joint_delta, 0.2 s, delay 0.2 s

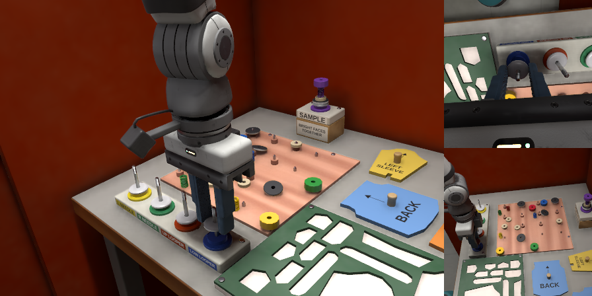R joints 17 29 134 -1 17 16, 416 -107 52, 0 0 -100, 52 85 0, 31. Torso joints 526. Base. Camera 7 -243 368, 86 25 -45, 23 -97 -9

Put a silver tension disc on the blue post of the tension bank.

R500518499499483501490 B500500500
